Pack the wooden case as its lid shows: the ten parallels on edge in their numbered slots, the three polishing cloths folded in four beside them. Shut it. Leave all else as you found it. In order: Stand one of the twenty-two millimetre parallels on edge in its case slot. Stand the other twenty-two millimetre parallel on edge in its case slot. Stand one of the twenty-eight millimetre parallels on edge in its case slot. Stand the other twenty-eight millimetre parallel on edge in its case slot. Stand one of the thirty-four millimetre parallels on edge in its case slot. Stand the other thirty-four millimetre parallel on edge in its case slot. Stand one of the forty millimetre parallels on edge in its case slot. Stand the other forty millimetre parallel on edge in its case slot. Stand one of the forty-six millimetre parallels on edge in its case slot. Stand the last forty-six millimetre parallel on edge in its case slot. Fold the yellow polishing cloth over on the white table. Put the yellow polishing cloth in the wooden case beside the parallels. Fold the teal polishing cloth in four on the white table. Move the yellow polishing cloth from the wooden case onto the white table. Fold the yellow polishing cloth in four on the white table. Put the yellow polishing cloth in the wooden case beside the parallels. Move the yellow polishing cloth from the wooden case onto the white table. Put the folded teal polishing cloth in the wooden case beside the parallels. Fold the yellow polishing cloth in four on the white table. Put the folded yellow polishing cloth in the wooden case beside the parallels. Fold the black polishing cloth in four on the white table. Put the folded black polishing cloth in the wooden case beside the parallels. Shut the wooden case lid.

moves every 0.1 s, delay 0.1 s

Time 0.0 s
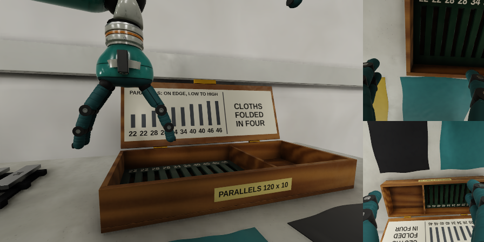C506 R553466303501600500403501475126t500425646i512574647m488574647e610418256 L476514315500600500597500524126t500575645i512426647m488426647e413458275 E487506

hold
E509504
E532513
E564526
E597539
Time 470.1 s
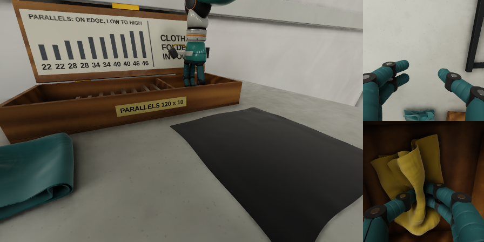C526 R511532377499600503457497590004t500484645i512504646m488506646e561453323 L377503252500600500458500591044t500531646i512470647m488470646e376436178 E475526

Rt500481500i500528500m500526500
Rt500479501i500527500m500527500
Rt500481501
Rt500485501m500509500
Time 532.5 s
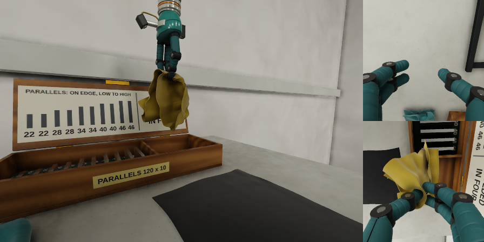C506 R490482352499600502450497587000t500491646i512506647m488506646e556434316 L375514239500600500450500587044t500531646i512470647m488470646e380447165 E470506

R485504470
R485503470e496493496
R485503471
R486504472500500499500
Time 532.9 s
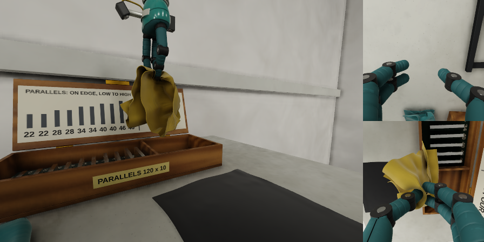C506 R483483339498600502450497587000t500491646i512506647m488506646e555431315 L375514239500600500450500587044t500531646i512470647m488470646e380447165 E470506

R485506473
R485507474
R486509476
R486510477
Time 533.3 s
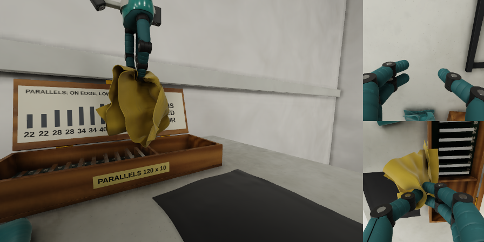C506 R477486328499600503450497587000t500491646i512506647m488506646e551430314 L375515239500600500450500587044t500531646i512470647m488470646e380447165 E470506

R486512478e489497497
R486512479
R487512480499500500500
R487513481
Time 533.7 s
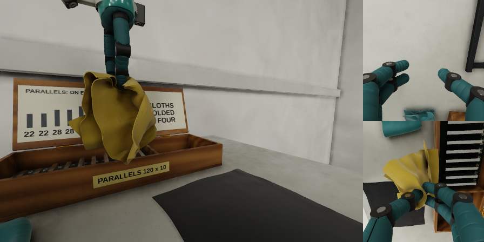C506 R470491318499600502450497587000t500491646i512506647m488506646e546429313 L375514239500600500450500587044t500531646i512470647m488470646e380447165 E470506

R490516485
R494518490
R498520494
R500521496
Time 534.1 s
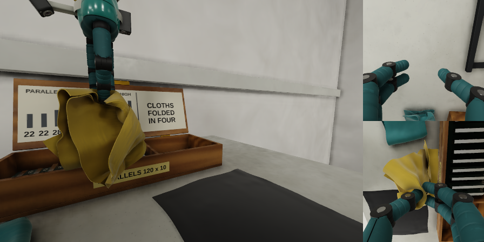C506 R467498312499600502450498587000t500491646i512506647m488506646e541431313 L375514239500600500450500587044t500531646i512470647m488470646e380447165 E470506

R502521497
R503521496e500505503
R504520494e500502501
R505519491
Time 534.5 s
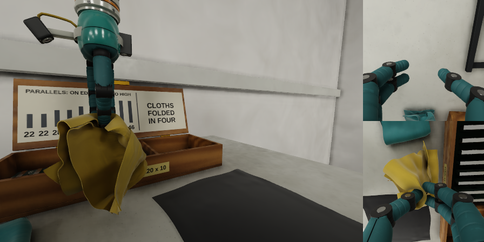C506 R467508310499600502450498587000t500491646i512506647m488506646e541434315 L375514239500600500450500587044t500531646i512470647m488470646e380447165 E470506

R506518490
R506516491
R506519490
R506519489
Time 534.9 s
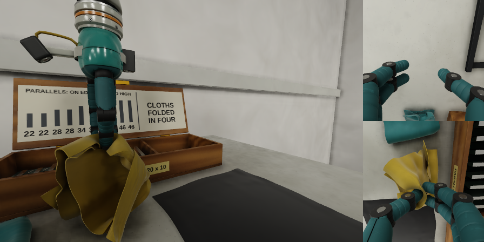C506 R470515306499600502450498586000t500491646i512506647m488506646e541435316 L375514239500600500450500587044t500531646i512470647m488470646e380447165 E470506

R506517489
R507516489
R508517488
R508517488
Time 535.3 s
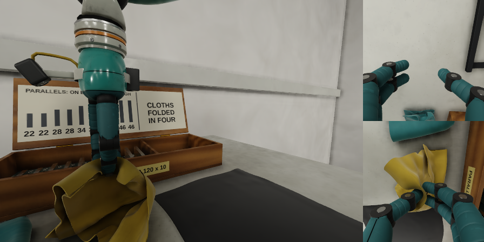C506 R473523301499600502450498586000t500491646i512506647m488506646e541437317 L375514239500600500450500587044t500531646i512470647m488470646e380447165 E470506

R507516488
R507516487e496502500
R508516487e496502500
R508516487e495503500
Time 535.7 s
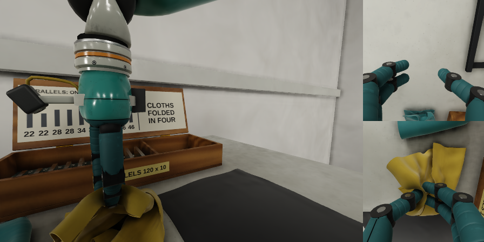C506 R476530296499600502450498586000t500491646i512506647m488506646e540439318 L375514239500600500450500587044t500531646i512470647m488470646e380447165 E470506

R507516488
R506513489
R506512489
R507512489
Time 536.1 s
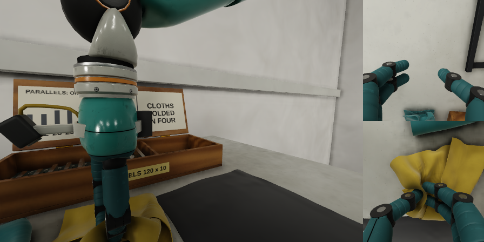C506 R479537290499600502450498586000t500491646i512506647m488506646e538441318 L375515239500600500450500587044t500531646i512470647m488470646e380447165 E470506

R507511490
R506511490
R505509491
R504507493
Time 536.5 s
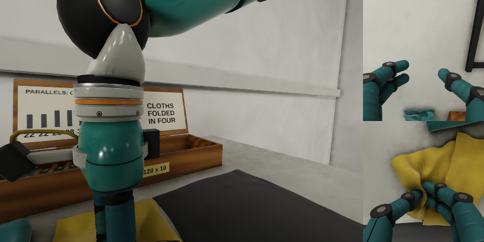C506 R482542286499600502450498586000t500491646i512506647m488506646e536443318 L375515239500600500450500587044t500531646i512470647m488470646e380447165 E470506

R502505496
R501503498
hold
hold
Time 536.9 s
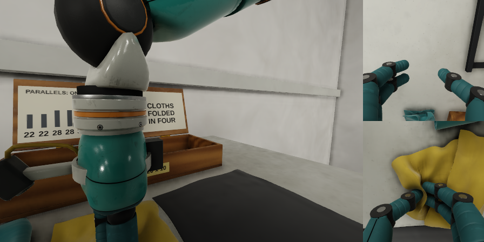C506 R483544284499600502450498586000t500491646i512506647m488506646e534445318 L375515239500600500450500587044t500531646i512470647m488470646e380447165 E470506

E502502
R500500500 E516519
E539547
E561574
E571585
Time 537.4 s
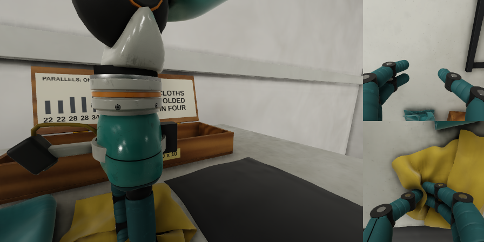C510 R491537283499600502455498589000t500491646i512506647m488506646e545438314 L381508245500600500455500589044t500531646i512470647m488470646e382440171 E475512

E562574
hold
hold
hold
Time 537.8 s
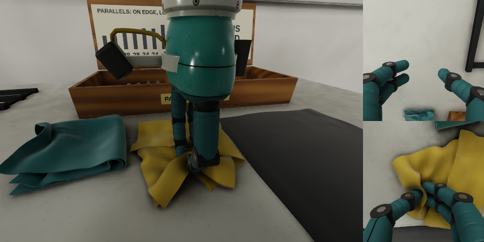C528 R499530286499600502481498598000t500491646i512506647m488506646e559430301 L382501279500600500482500598044t500531646i512470647m488470646e363433208 E489529

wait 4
Rt500513494i500490496m500490496
Rt500516492i500487494m500487494
R500499500t500507495i500496497m500496497
Rt500488499i500514500m500514500
R500499499t500476500i500525500m500525500
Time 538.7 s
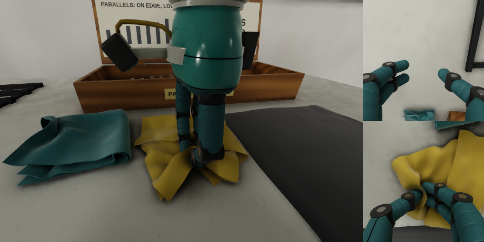C531 R508533289499600502482498598000t500491645i512506647m488506646e569433303 L392503283500600500482500598044t500531646i512470647m488470646e372436211 E490530

R500499499t500473501i500528501m500528501
R500499500t500482500i500519500m500519500
R500499500t500493500m500509500
R500498500
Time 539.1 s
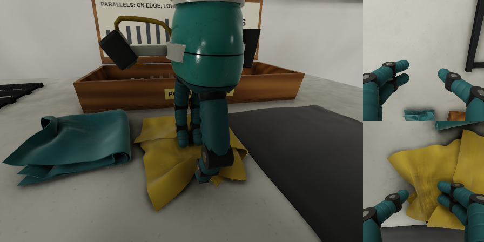C531 R508532288499600502482498598048t500467645i512531647m488531647e569433303 L392503283500600500482500598044t500531646i512470647m488470646e372436211 E490530

R500496500i500501500
R500491500
R500485500500499500500
R500480501500498500500e504486493
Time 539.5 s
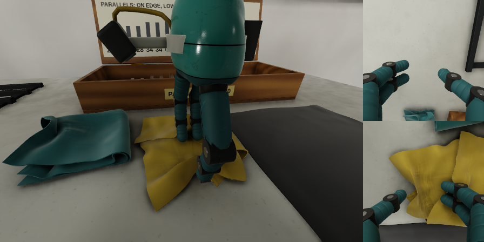C531 R508530288499600502482498598052t500465645i512534646m488534647e570432303 L392503283500600500482500598044t500531646i512470647m488470646e372436211 E490530

R499478501500498500500
R496479501500496500500
R494482502500493500500
R490486503500489500500
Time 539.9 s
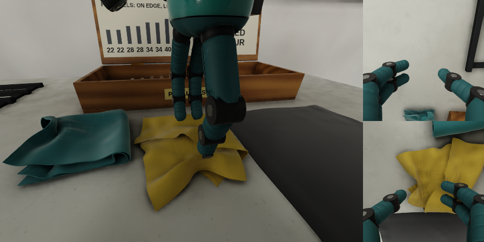C530 R500518286499600502479498598052t500465645i512534647m488534647e564423296 L384500281500600500484500599044t500531646i512470647m488470646e362433211 E490530

R488491503500486500500
R486494504500484500500
R485494504500484500500
R484494504500483500500
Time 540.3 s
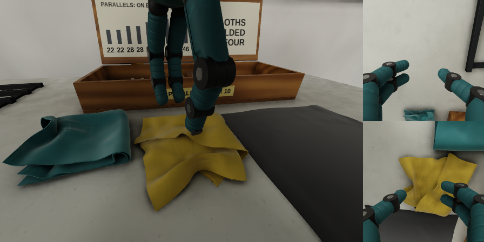C531 R503516290499600502459497591052t500465645i512534647m488534647e570426300 L392503283500600500482500598044t500531646i512470647m488470646e372436211 E490530

R484494504500483500500
R485495503500483500500e488501501
R485495504500483500500e488499500
R485494504500483500500e489502501
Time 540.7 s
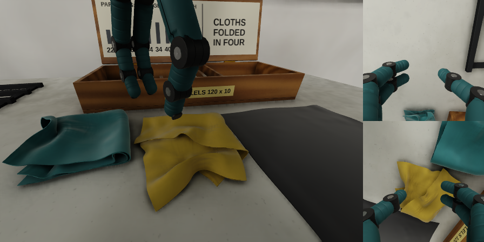C531 R496514292499600502437498577052t500465645i512534647m488534647e565427301 L392503283500600500482500598044t500531646i512470647m488470646e372436211 E490530

R485494504500483501500e490503501
R486496504500483501500e491505502
R486497504500484500500
R487500503500484500500
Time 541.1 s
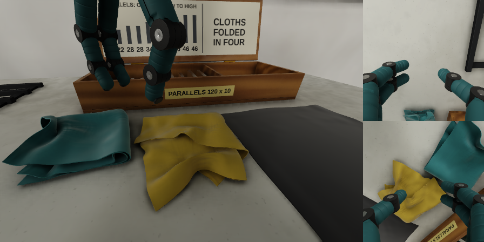C531 R489511294498600501419497558052t500465645i512534647m488534647e560428301 L392503283500600500482500598044t500531646i512470647m488470646e372436211 E490530

R487500504501483500500
R487502504500483500500
R487502503500483500500
R487502503500483501500
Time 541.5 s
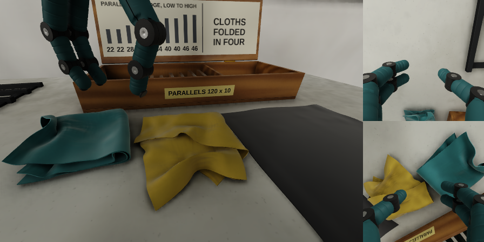C531 R483511295498600501407498536052t500465645i512534647m488534647e555431303 L392503283500600500482500598044t500531646i512470647m488470646e371436211 E490530

R487501504500483501500
R488501504500484500500e489504500
R488502503501484500500e489502499
R487502503501483501500
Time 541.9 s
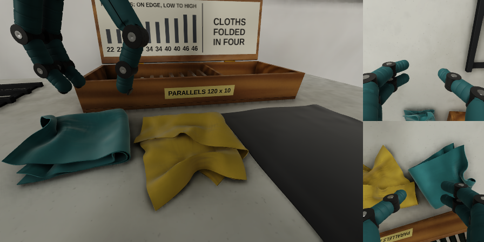C531 R478512297498600500401498511052t500465645i512534647m488534647e551434303 L392503283500600500482500598044t500531646i512470647m488470646e371436211 E490530

R487501504500483500500
R487501504500483500500
R488502503500484500500
R489502502500486500500
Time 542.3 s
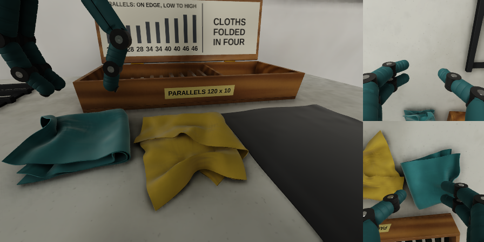C531 R472513299498600500401498485052t500465645i512534647m488534647e546437303 L392503283500600500482500598044t500531646i512470647m488470646e371436211 E490530

R491501502500488501500
R495500502500493501500
R498500501500497500500
hold
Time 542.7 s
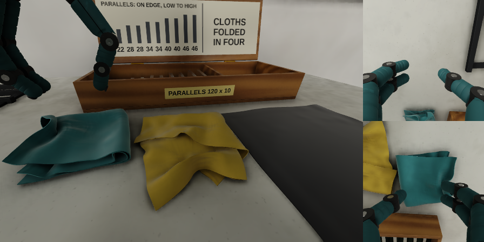C531 R468513300497600499405497468052t500465645i512534647m488534647e543440303 L392503283500600500482500598044t500531646i512470647m488470646e371436212 E490530

hold
hold
R500501501
R500503501
R499508500
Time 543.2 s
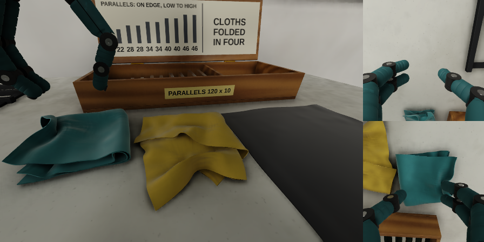C531 R468513300498600499406497467052t500465645i512534647m488534647e542440303 L392503283500600500482500598044t500531646i512470647m488470646e371436211 E490530

R499513500500499500500e497504500
R498518501
R498520501
R498523501
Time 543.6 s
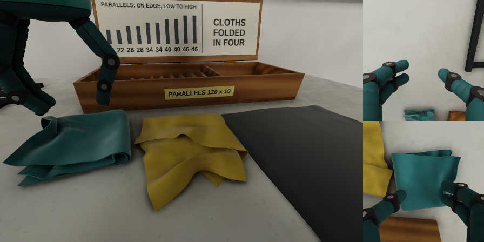C530 R460517298498600499405498468052t500465645i512534647m488534647e533439300 L384500281500600500484500599044t500531646i512470647m488470646e362433211 E490530

R498521502
R498518501
R499515501
R499513501
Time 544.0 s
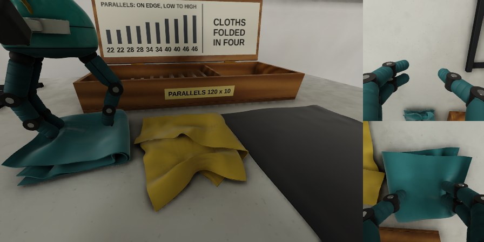C531 R467529300498600499406498466052t500465645i512534647m488534647e539448304 L392503283500600500482500598044t500531646i512470647m488470646e372436211 E490530

R500510500
R500507500
R500507500
R500506500
